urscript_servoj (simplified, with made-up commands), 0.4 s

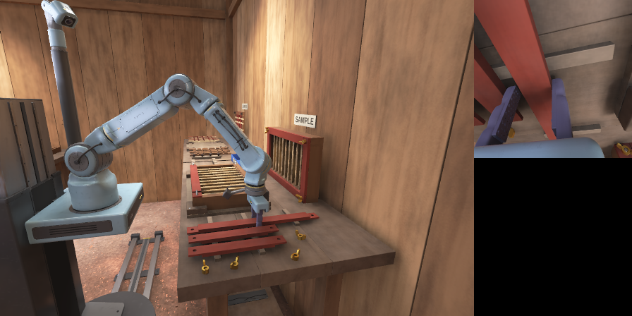R joints 12 52 -14 87 3 50 -47, 606 -205 23, 0 0 -100, -1 100 0, 42. Torso joints 498. Base. Camera 403 -864 391, 21 95 -23, 98 -21 0
servoj([0.2139, 0.9102, -0.2390, 1.5218, 0.0565, 0.8697, -0.8161])
rq_move(107)
set_torso([0.498])
set_base([0.000, 0.000, 0.0000])

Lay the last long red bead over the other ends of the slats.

rq_move(249)
